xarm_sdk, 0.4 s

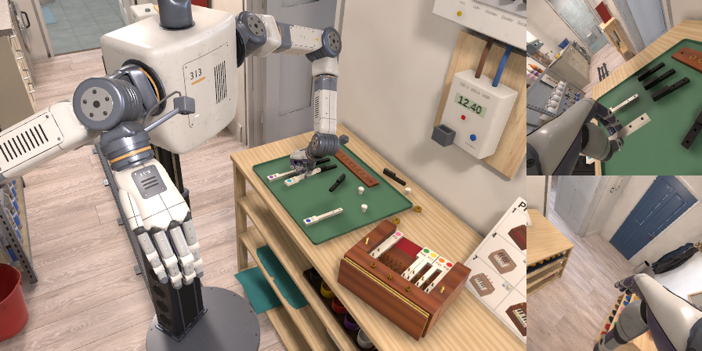R 390 -410 577, 0 0 -100, 94 -34 0, 96, tips 15 -12 123, 21 106 124, 4 106 125, -13 107 122, -28 104 102. L 185 421 92, -2 1 -100, 91 -41 -2, 8, tips 15 -33 124, 23 -55 125, 6 -56 125, -10 -40 59, -21 -40 54. Base. Camera 741 -711 1056, -43 66 -61, 84 55 0
right.set_servo_cartesian([390.4, -410.1, 577.1, -180.0, 0.0, 70.1])
right.set_gripper_position(850)
right.move_thumb(15.0, -12.0, 123.1)
right.move_index(21.1, 105.7, 124.2)
right.move_middle(4.0, 106.3, 125.3)
right.move_ring(-12.5, 106.7, 121.6)
right.move_little(-28.1, 104.4, 102.2)
left.set_servo_cartesian([184.7, 420.8, 92.1, -178.7, 0.0, 65.5])
left.set_gripper_position(68)
left.move_thumb(15.1, -32.8, 124.0)
left.move_index(23.4, -55.4, 125.5)
left.move_middle(5.9, -55.6, 125.1)
left.move_ring(-9.6, -40.1, 59.3)
left.move_little(-20.8, -39.9, 53.5)
base.move(0.0, 0.0, 0.0)

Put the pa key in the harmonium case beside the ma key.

right.set_servo_cartesian([390.4, -410.3, 577.1, -180.0, 0.0, 70.1])
left.set_servo_cartesian([255.0, 388.9, 181.7, -189.5, -0.8, 96.5])
left.set_gripper_position(0)
left.move_thumb(17.1, -49.2, 118.6)
left.move_index(21.9, -47.3, 122.5)
left.move_middle(5.5, -48.2, 121.7)
left.move_ring(-10.0, -41.5, 56.5)
left.move_little(-20.9, -40.5, 51.5)
